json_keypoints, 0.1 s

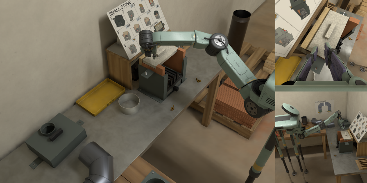R 866 28 309, 25 -51 -82, -89 -45 0, 21. Base. Camera 81 1020 1266, 48 -52 -71, -76 -65 -4
{"arm": {"points": [835.3, 89.2, 407.6, 884.0, 37.4, 308.8, 847.7, 19.0, 309.0]}, "base": [0.0, 0.0, 0.000]}

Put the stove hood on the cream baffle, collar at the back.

{"arm": {"points": [810.9, 132.0, 395.0, 872.0, 97.3, 295.6, 842.6, 69.0, 295.7]}}
